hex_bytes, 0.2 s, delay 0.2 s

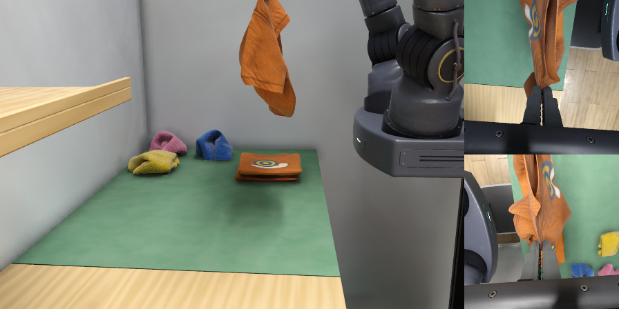R 83 -74 1157, 0 100 -5, -99 1 12, 3. L 60 -75 974, 1 100 5, 99 0 -12, 2. Base. Camera 1192, 0 25 97, 100 2 0

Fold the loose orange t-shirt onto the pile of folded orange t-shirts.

77B8147F7800800800FFF8897E9807800800800FC27E9872800
